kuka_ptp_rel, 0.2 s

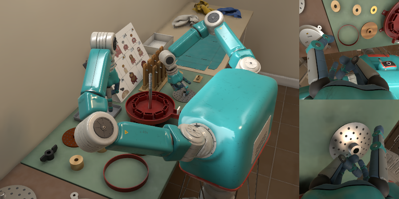R joints 110 62 -117 109 114 -76 -114, 386 -294 810, -31 -20 -93, -94 22 27, 6, tips 0 25 80, 77 0 122, 0 44 123, 15 0 91. L joints 113 81 -61 106 -53 115 17, 356 297 1120, 0 0 -100, 72 -70 0, 14, tips 0 -26 77, 53 0 123, 0 -53 123, 15 0 89. Torso joints 316. Base. Camera -257 950 1760, 45 -67 -59, -83 -56 0

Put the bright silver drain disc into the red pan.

R: PTP_REL {A1 -0.62, A2 -0.94, A3 -1.16, A4 -0.33, A5 -0.47, A6 1.68, A7 0.02}
R: GRIP(7.4)
L: PTP_REL {A1 -0.03, A2 0.00, A3 -0.01, A4 0.13, A5 0.01, A6 -0.08, A7 0.09}
L: GRIP(15.6)
